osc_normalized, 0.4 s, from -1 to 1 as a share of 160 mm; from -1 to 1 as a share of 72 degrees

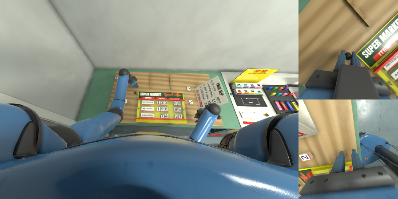R 313 -371 889, 0 0 -100, -100 0 0, 24. L 619 138 893, 19 -27 -94, -83 -56 -1, 20. Base. Camera 93 1 1667, 44 1 -90, 3 -100 0

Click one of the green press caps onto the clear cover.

[0.000, 0.000, 0.000, 0.000, 0.000, 0.000, 0.50, -0.316, -0.632, 0.000, 0.001, 0.002, -0.076, 0.77, 0.000, 0.000, 0.000]
